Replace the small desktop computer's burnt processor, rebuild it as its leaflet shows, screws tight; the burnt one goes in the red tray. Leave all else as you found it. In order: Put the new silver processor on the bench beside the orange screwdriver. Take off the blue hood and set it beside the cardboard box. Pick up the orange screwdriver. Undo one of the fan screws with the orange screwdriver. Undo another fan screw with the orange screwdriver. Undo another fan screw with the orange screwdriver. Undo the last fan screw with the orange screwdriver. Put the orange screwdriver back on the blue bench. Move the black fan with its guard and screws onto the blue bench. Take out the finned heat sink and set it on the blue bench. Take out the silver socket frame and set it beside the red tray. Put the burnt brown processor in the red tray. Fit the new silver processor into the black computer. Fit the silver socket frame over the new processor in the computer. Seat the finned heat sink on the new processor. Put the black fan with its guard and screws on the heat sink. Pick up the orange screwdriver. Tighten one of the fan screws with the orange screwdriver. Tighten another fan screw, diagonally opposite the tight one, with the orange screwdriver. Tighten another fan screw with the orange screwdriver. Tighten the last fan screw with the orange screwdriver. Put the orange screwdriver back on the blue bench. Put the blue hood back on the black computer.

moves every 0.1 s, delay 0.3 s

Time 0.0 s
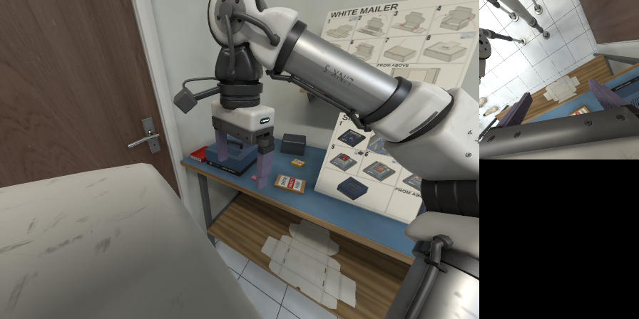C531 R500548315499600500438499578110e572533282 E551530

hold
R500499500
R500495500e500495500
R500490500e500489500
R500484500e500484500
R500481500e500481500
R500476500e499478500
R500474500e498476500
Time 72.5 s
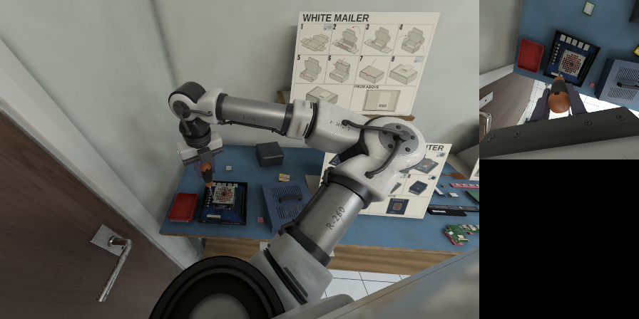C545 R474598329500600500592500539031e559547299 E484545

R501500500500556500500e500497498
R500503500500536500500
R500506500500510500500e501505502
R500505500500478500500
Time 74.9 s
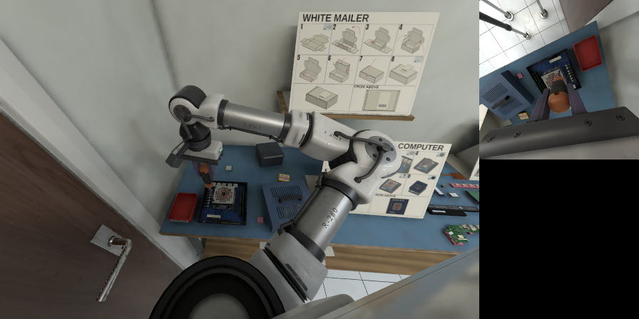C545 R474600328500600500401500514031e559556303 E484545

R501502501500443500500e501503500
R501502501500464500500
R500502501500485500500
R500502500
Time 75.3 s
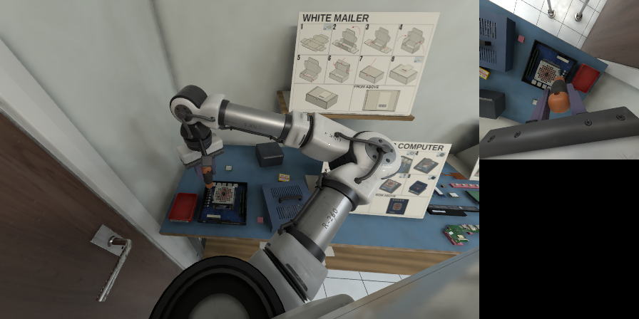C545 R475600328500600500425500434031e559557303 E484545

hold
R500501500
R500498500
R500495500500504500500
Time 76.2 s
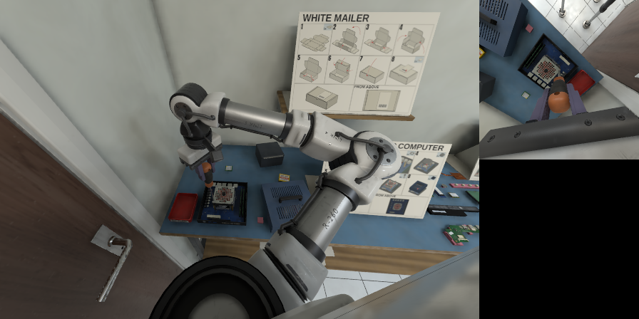C545 R475599328500600500432500427031e560556303 E484545

R499500500500555501500e500495497
R499500500500555501500e500502501
R499500501500555500500e499502503
R498500501501555500500e499499501
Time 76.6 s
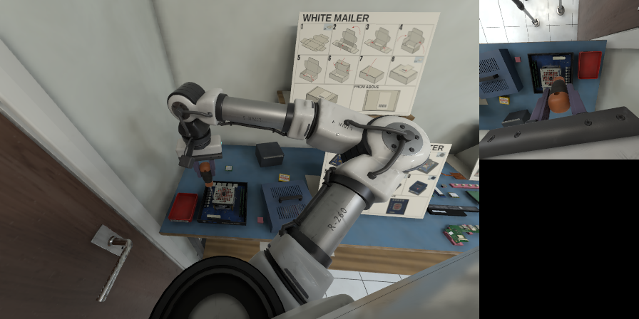C545 R475598328500600500400500496031e559546299 E484545

R499500501501555500500e499502502
R500500501501556500500e500501501
R500500501500556501500e500502501
R500500501500555500500e500496498
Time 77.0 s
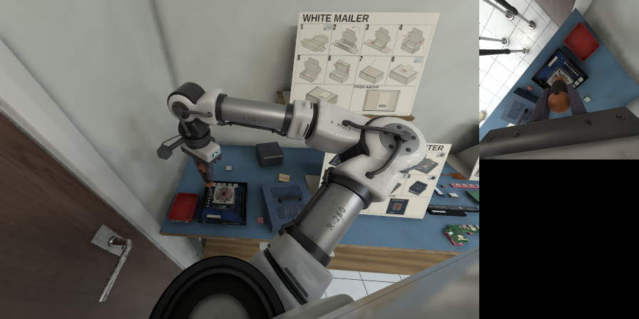C545 R474598328500600500427500569031e559546299 E484545

R500499501501555500500e500499499
R500499501501555500500e500502501
R500500501501552500500e501500500
R501504501500533500500
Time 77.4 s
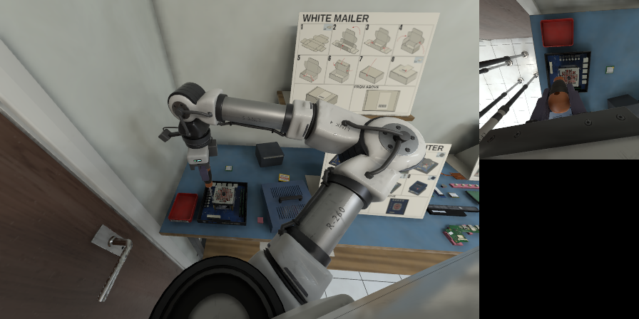C545 R474599328500600500499500600031e559547299 E484545

R501507500500509500500
R500505500500480500500
R500502499499458500500
R500502499499447500500e500518509
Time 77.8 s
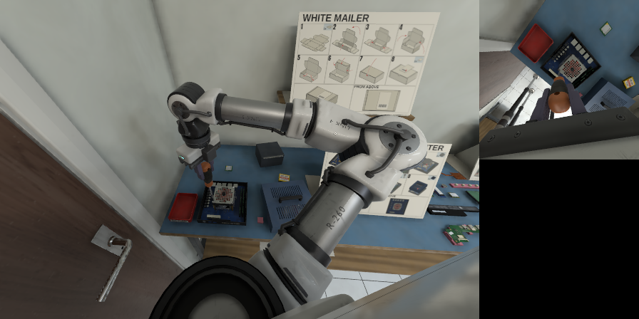C545 R474599329500600500562500579031e558546299 E484545

R500502498499444500500
R500502498500444499500e499517508
R500502499500444499500e500508503
R501502499499444499500e500503501
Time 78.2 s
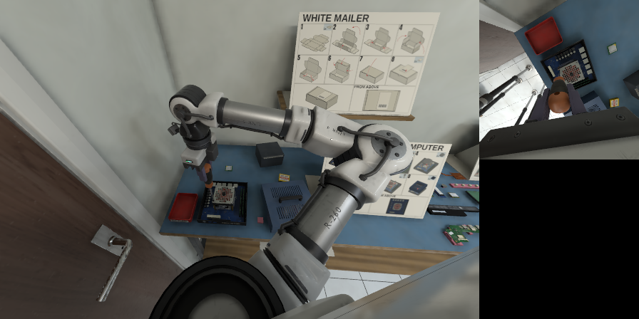C545 R474600329500600500519500598031e559552302 E484545

R501502499499444500500e501500499
R501502499499444499500e500502501
R501502499499444499500e500500500
R501502499499444499500e500503501
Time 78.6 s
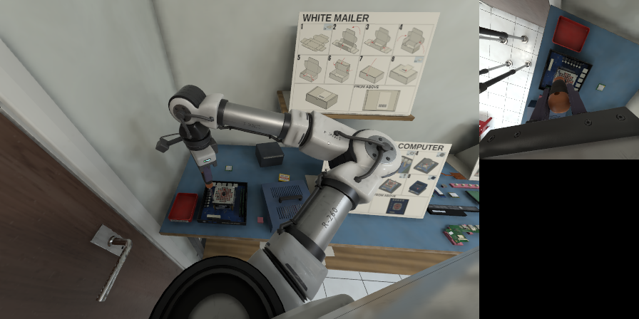C545 R474600328500600500443500582031e559556304 E484545

R501502500499444500500e501500499
R501502500499443500500e501502500
R501502500499444500500e501500499
R501502500500444500500
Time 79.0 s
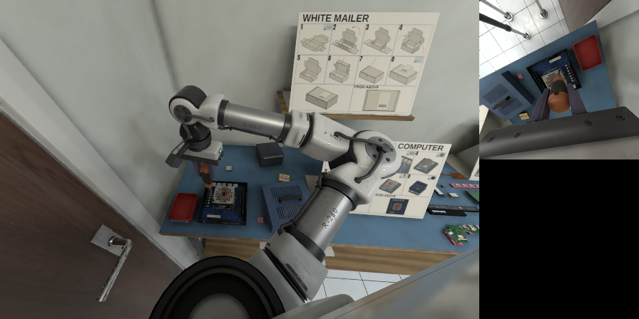C545 R474600328500600500401500516031e559557303 E484545

R501502500500448500500e499517506
R501502501500466499500
R500502500500486500500
R500502500
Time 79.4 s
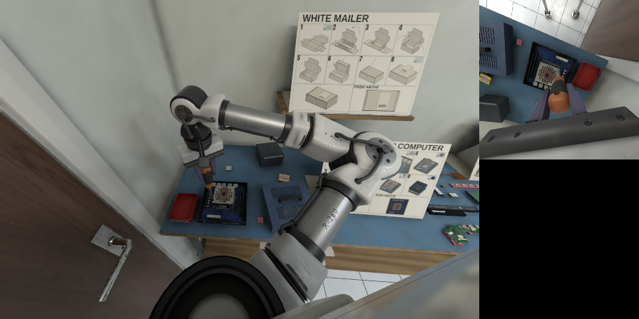C545 R475600328500600500420500441031e560558304 E484545

hold
R500501500
R500495500
R500490500500504500500
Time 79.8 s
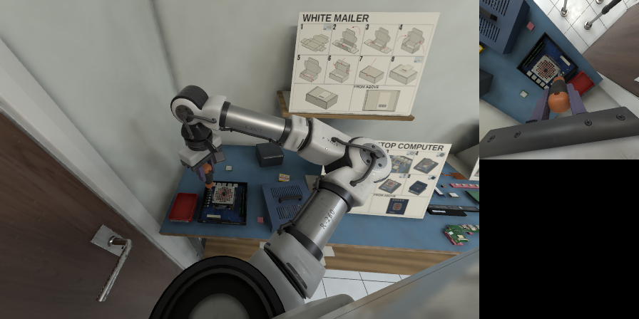C545 R475600328500600501441500419031e560562305 E484545

R500490500500524500500
R501494499500545500500e501474489
R502497499500557500500e503469484
R504499499500560500500
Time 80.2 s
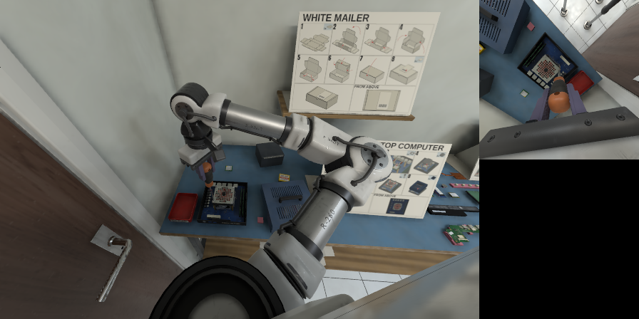C545 R475598328499600500439500421031e559560305 E484545

R506500499500560501500
R508500500501560501500e505488486
R509499500501560500500e505497491
R509500501500560500500e505499492
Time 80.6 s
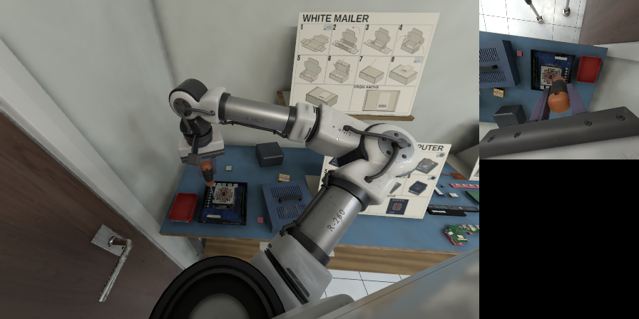C545 R476596328500600500402500482031e560549299 E484545

R510500501500560500500e506501492
R511500500501560500500e507498489
R512500500501560500500e508501490
R513500501500560500500e508500489
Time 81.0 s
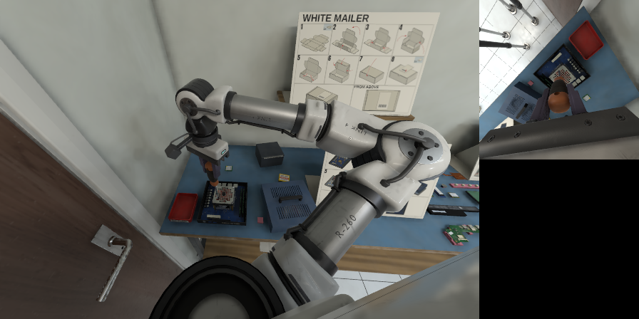C545 R479596328500600500423500564031e562546294 E484545

R512499501500560500500e507501490
R512499501501560500500e506501490
R511500500501560500500e506498489
R511500500500560500500e506501491
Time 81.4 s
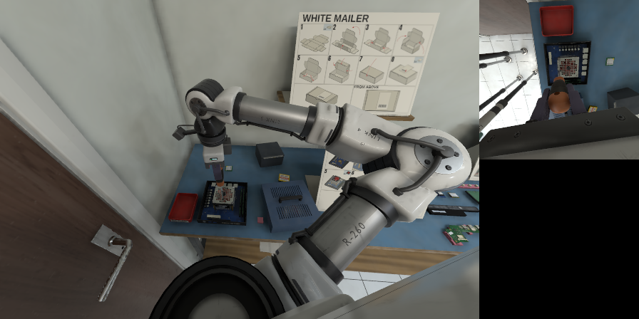C545 R484597328500600500499500600031e565546290 E484545

R510500500500560500500e504498491
R509500500501560500500e504500492
R507500499501560499500e504503496
R505500499500560500500e502499495
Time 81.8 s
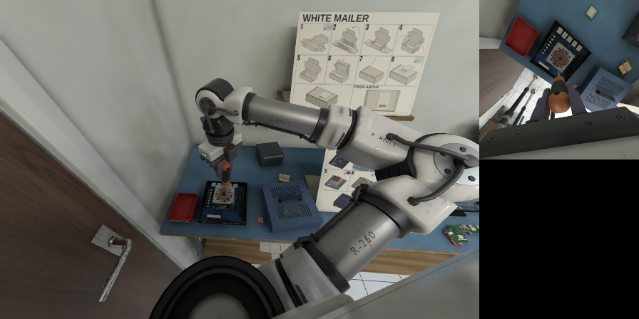C545 R489596328500600500576500566031e568546286 E484545

R504501500500560500500e501498496
R502501500501560500500e502502498
R501502499501560500500e501499498
R501503499500560500500e501500499
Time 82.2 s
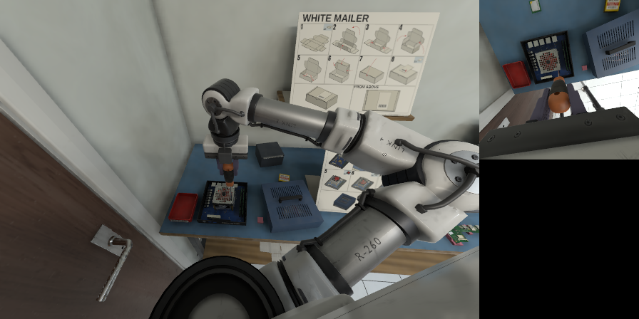C545 R492596328500600500599500485031e569546283 E484545

R500504499500560500500e499493496
R500504499501556500500e500499498
R500502499500536500500e501503501
R500501499500514500500
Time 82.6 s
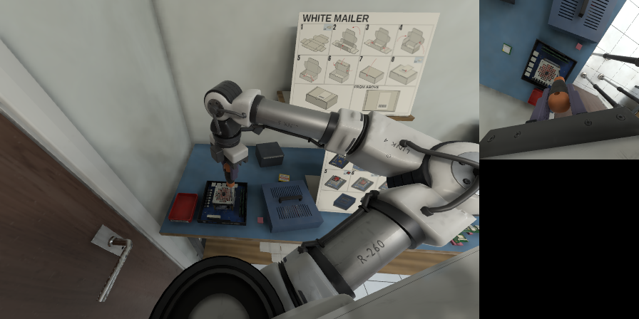C545 R493598328500600500552500415031e570546282 E484545

R500500500500503500500
hold
hold
R501500500
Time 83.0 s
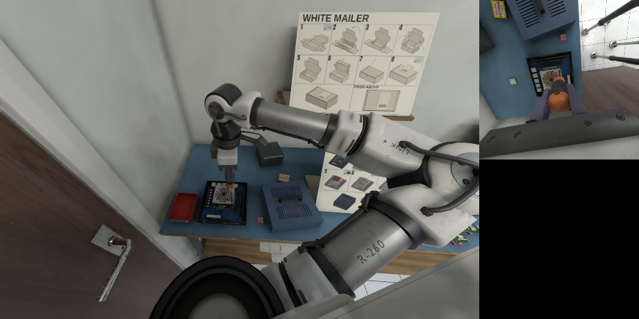C545 R493599327500600500501500400031e570546282 E484545

R502501500
R501503500
R500504500
R500504500
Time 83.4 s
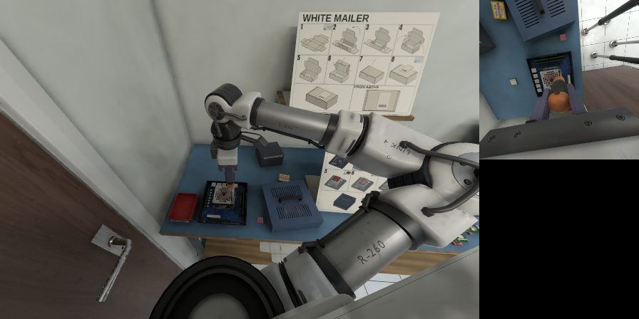C545 R493599327500600500501500400031e570546281 E484545

R500503500
hold
hold
hold
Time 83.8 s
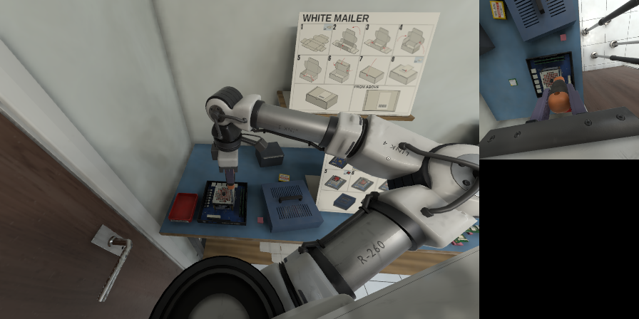C545 R493600327500600500501500400031e570546281 E484545

R500502501500477499500
R500503501499453499500e504525513
R500503502499442500500
R500503501499442500500
R499503501499442500500e500510506
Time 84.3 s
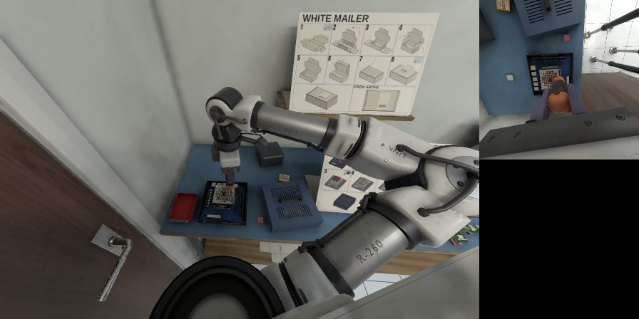C545 R493600328500600500522500402031e571548282 E484545

R499502500500441500500e499499500
R499503500500441500500e499501501
R499503500499441499500e500501502
R499502500499441499500e500503503
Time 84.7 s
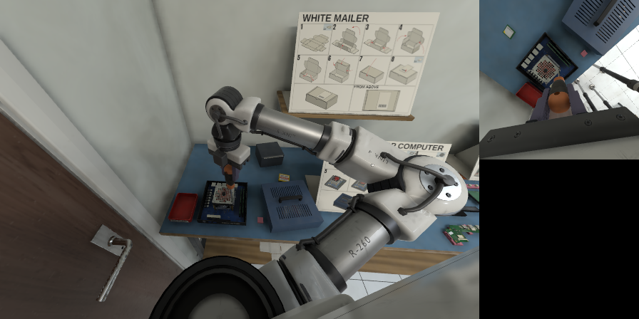C545 R493600328500600500587500450031e571557287 E484545

R499502500499441499500e499498501
R499502499499441499500e499500502
R500502499499441500500e500498499
R500501499499441500500e500503501
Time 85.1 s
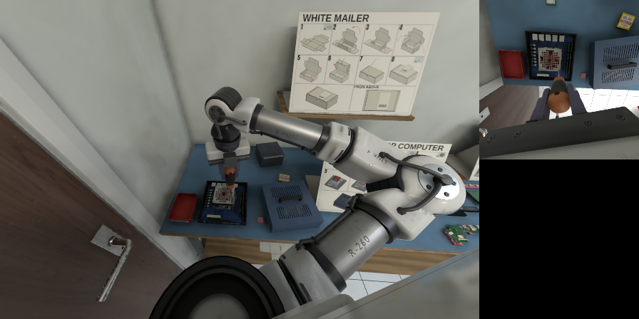C545 R492601328500600500595500532031e571557287 E484545

R500501499499441499500e501500500
R500501499499441499500e500498500
R500502499499442499500e500498500
R501502499500442499500e499501501
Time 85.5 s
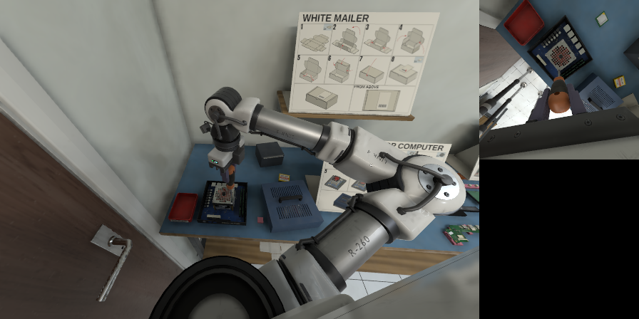C545 R492600328499600500539500592031e571557287 E484545

R501501499500442499500e500502501
R501502499499442499500e500497499
R501502500499441499500e501500500
R502502500500441499500e500498498
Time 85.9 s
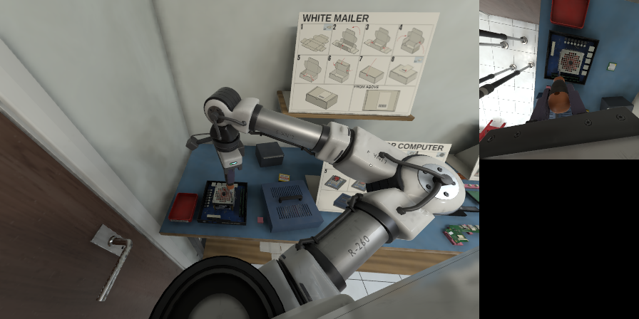C545 R492600327499600500457500590031e571557288 E484545

R502502500500442499500e500500499
R502502500500442499500e501498498
R501502500500442499500e500497499
R501502501500442499500e500500500
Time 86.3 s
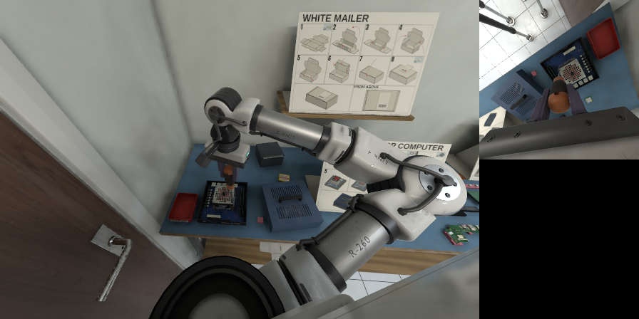C545 R492600327499600500404499527031e571557287 E484545

R501502501500445499500
R501502501500465499500
R501502501500486500500
hold
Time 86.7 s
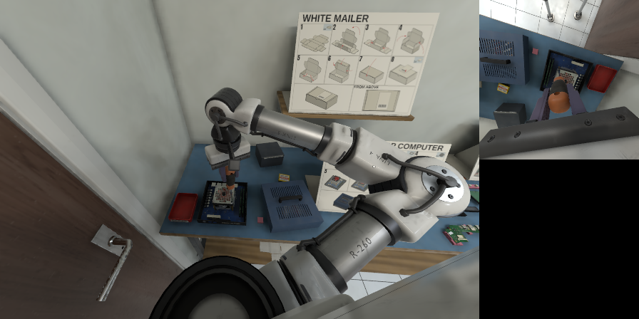C545 R493600327500600500415500447031e572557287 E484545

hold
R500498500
R499495500500505499500
R499494500500525499500e498481495
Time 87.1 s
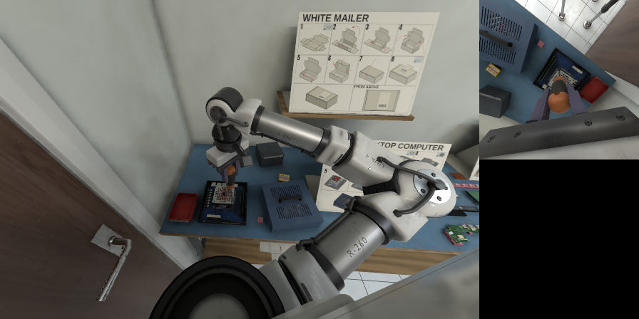C545 R493600327499600500429499430031e572561288 E484545

R499497500500546500500e498473489
R499499500501557500500
R498499500501560501500
R498500500501560500500e498485493
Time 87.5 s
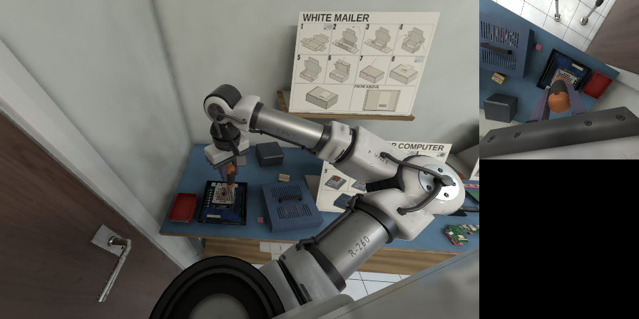C545 R493599327500600500414500448031e571557287 E484545

R499500500501560500500e499498500
R499500501501559500500e499498500
R499499502501560501500e500499500
R499499501501560501500e500501501
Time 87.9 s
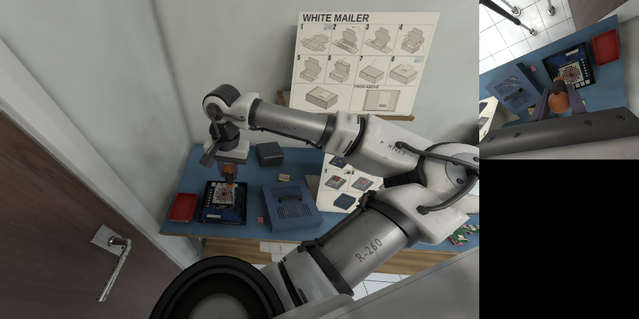C545 R492599327500600500405500531031e570547283 E484545

R499500501500560500500e500499501
R500500501500560500500e499500501
R500500502501560500500e499500501
R501500502501560500500e500501500
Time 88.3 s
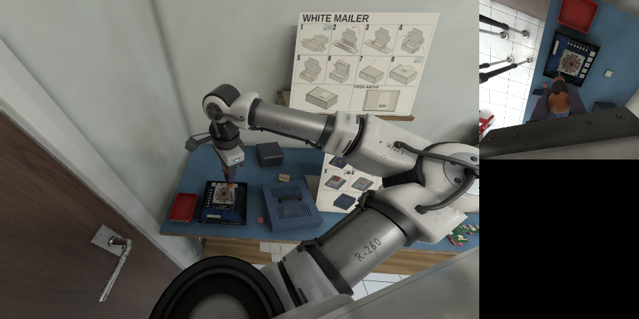C545 R492599327500600500462500593031e570547283 E484545

R501500501501560500500e500500500
R501500501501560500500e500499499
R501500501501560500500e501501500
R502500500500560500500e501501499
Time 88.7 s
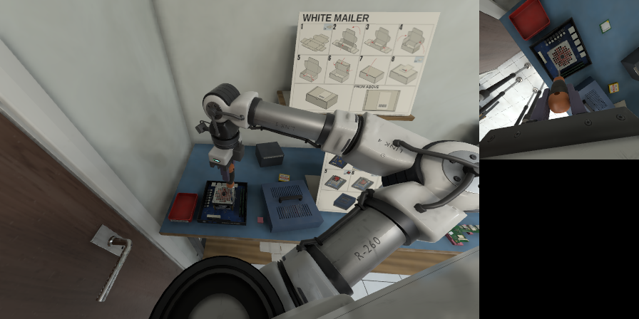C545 R492599328500600500546500589031e569547283 E484545

R501499500500559500500e500498499
R501499500500560500500e501499498
R501500499501560500500e501499498
R502500499501560500500e501500498
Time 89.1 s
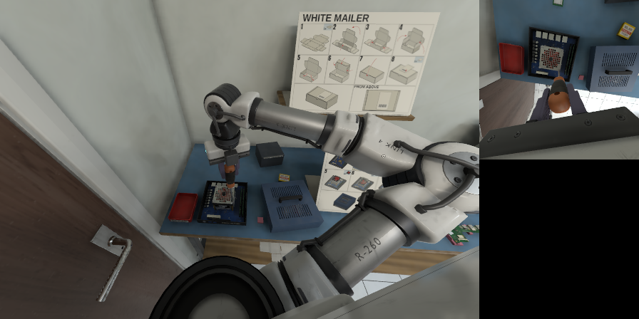C545 R493599328500600500597500522031e570547283 E484545

R501500499501556500500e500498498
R501504499500536500500
R500507499500510500500e501505502
R500505500499478500500
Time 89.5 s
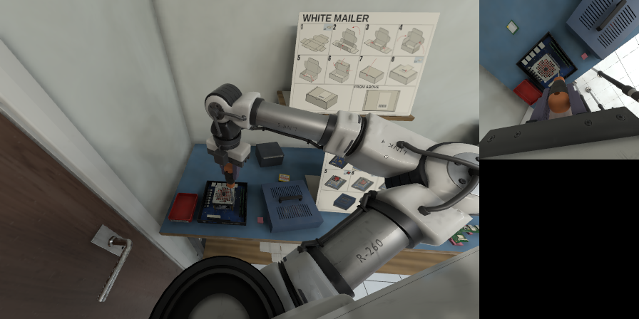C545 R493599328500600500581500441031e570546282 E484545

R500502501499454500500
R499502501499443500500
R499501501499440500500e501517509
R499501500499439500500e500511506
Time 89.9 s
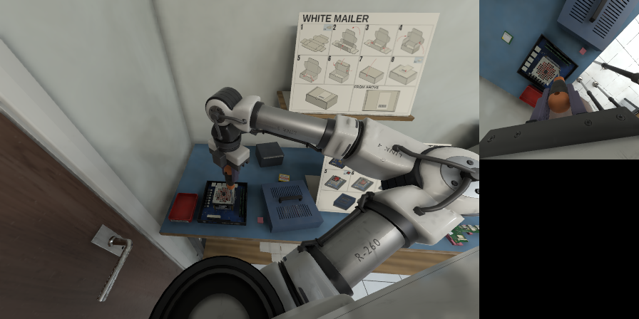C545 R493601328500600500581500441031e571549283 E484545

R499502500500439500500e499505503
R499501500500439500500e499504503
R499501500499439499500e499497501
R499501499499440499500e500499501
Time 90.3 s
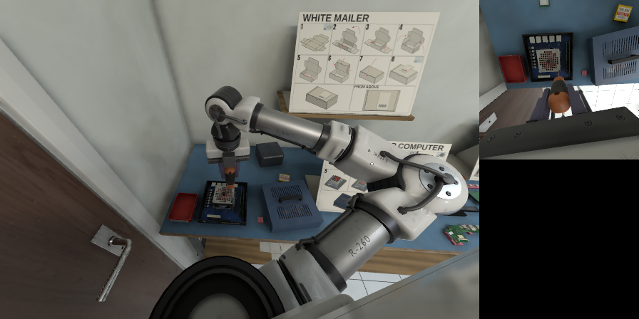C545 R492600328500600500597500523031e571556287 E484545

R499501499500440500500e500498499
R500501499500439500500e500499499
R500501499500439500500e499500500
R500501499500440499500e500502501
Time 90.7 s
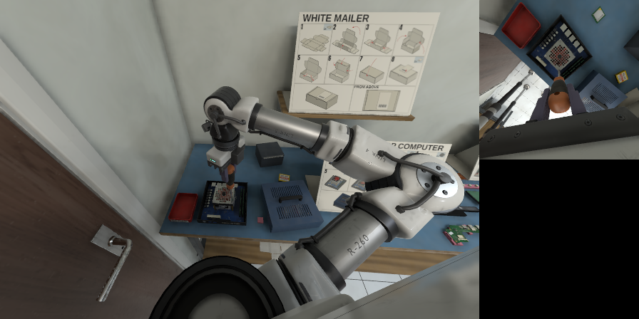C545 R492600328500600500546500589031e571557288 E484545

R500501499500440499500e500502501
R501501499500440500500e501500498
R501501499499440500500e501503500
R501502500500440500500e501499498
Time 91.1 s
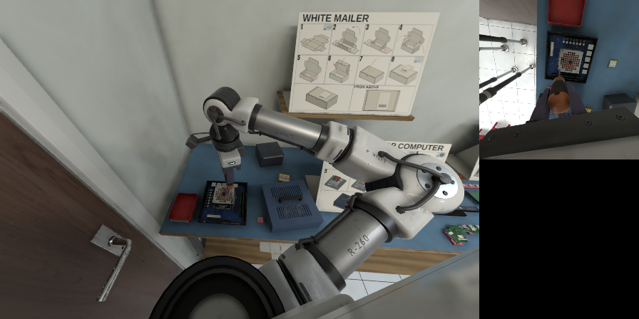C545 R492600327500600500462500592031e571557288 E484545

R501501500500440499500e501500499
R501502500500440500500e501500498
R502502500500440500500e500500498
R502502501499440500500e501501499
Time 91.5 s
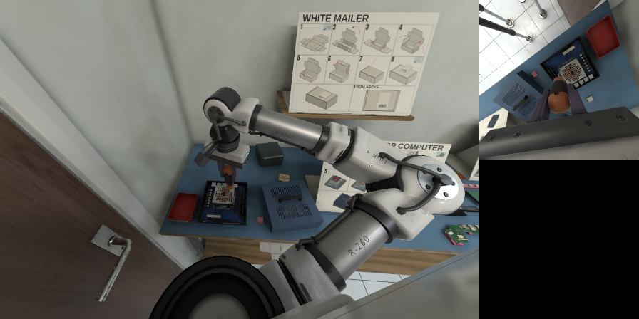C545 R492601327500600500405500531031e571557288 E484545

R501501501500444500500
R501502501500464499500
R500502500500485500500
hold
